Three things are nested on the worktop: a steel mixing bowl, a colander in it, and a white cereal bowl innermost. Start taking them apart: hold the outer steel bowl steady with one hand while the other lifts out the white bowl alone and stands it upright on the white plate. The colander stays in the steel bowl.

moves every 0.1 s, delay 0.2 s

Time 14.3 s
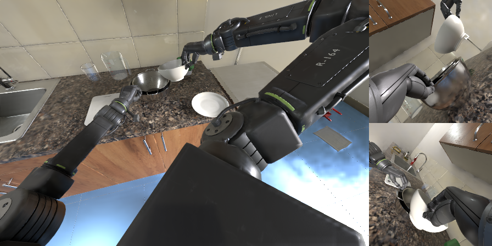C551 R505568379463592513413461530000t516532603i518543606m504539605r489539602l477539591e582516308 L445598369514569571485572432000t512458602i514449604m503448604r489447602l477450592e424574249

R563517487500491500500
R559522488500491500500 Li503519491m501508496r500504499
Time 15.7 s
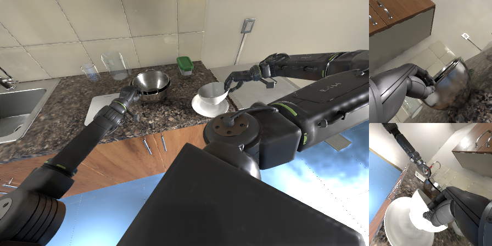C551 R549594371462592504408462510000t515532603i518543606m504539605r489540602l477540591e592533302 L445598369514569571485572432000t513458602i520449604m503448604r489447602l477450592e424575249

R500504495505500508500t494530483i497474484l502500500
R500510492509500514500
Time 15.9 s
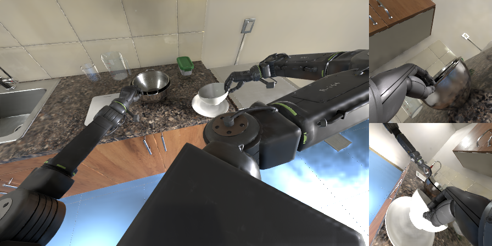C551 R550594371462593504408462510000t515532603i518543605m504539605r489540602l477540591e592533302 L445598369514569571485572432000t513458602i520449604m503448604r489447602l477450592e424575249

R500515490511500518500
R501516491510500517500
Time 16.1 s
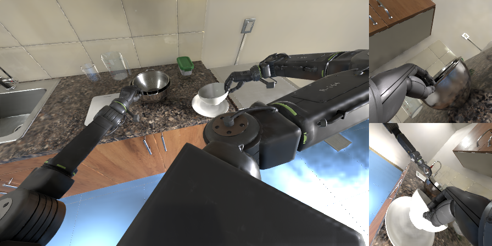C551 R549595371459591506410458509000t515532603i518543605m504539605r489540602l478540591e593537301 L445598369514569571485572432000t513458602i520449604m503448604r489447602l477450592e425575249

R501515493508500514500
R500514494507500511500t493530484l500500499
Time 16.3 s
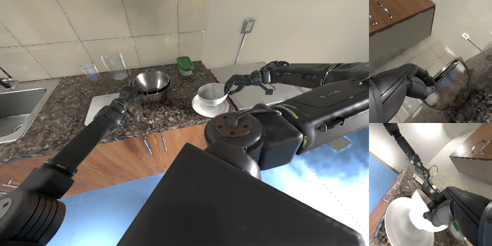C551 R549598370448584513416447506000t515532603i518543605m504539605r489540602l479540591e595543298 L445598369514569571485572432000t513458602i520449604m503448604r489447602l477450592e424575249

R500513495
R500512496 Lt506476484r501505498
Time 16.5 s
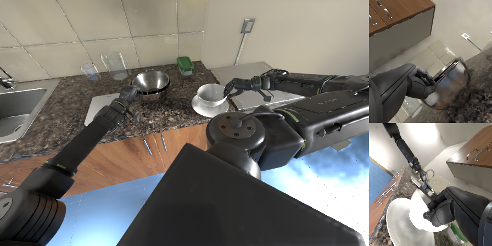C551 R549600369443581515419442504000t515532603i518543605m504539605r489540602l479540591e596548297 L445598369514569571485572432000t513458602i520449604m503448604r489447602l477450592e424575249

R500510498l499501500
R500508498
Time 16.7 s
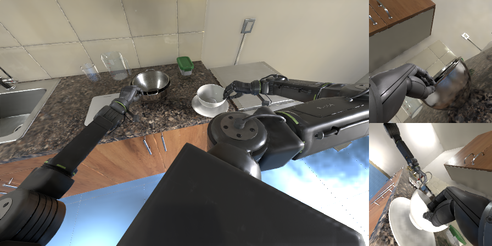C551 R549603369440578518421439502000t514532604i518542605m504539605r489540602l478540590e596550297 L445598369514569571485572432000t513458602i520449604m503448604r489447602l477450592e424575249

R500505498
R501503498501500501500
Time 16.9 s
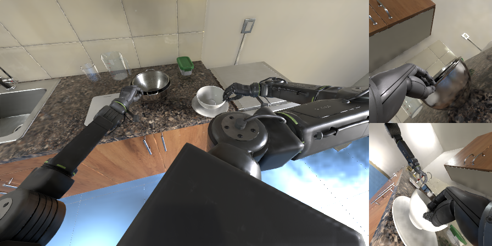C551 R549605369440578517421439502000t514532604i518542605m504539605r489540603l478541591e596551298 L445598369514569571485572432000t513458602i520449604m503448604r490447602l477450592e424575249

hold
hold
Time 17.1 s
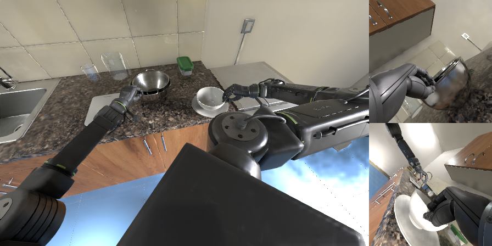C551 R549606369440578517421439502000t514532604i518542605m504539605r489540603l478541591e596552298 L445598369514569571485572432000t513458602i520449605m503448604r490447602l477450592e424575249

R500499498
hold
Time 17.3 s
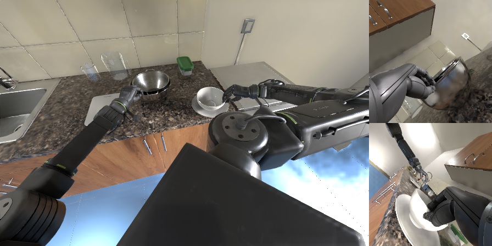C551 R549606369440578518421438502000t514532604i518542605m504539605r489540603l478541591e596552298 L445598369514569571485572432000t513458602i520449605m503448604r490447602l477450592e424575249

Li497515493
Ri497473483
R500499499500500500500t496516493i499486493m500494496r501497499 L500498498t503487493i498508497m500504498r500502499
R499498499t500501500i500499500m500499500r500499500 Lt501500500i501500500m500501500r500500501
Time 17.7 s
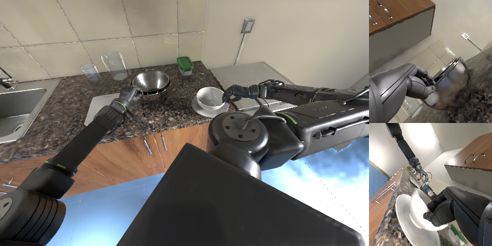C551 R549606369440578518421438502000t514532604i518542605m504539605r489540603l478541591e596552298 L445598369514569571485572432000t513458602i519449604m503448604r490447602l477450592e424574249

R500494498t500499500i500501500m500501500r500501500l500501500 L500495498t500501500i501499500m500499500r500499500l500499500
R503487497t500498500i501501500m500502500r500502500l500502500 L500491497t500501500i501498500m500498500r500498500l500498500
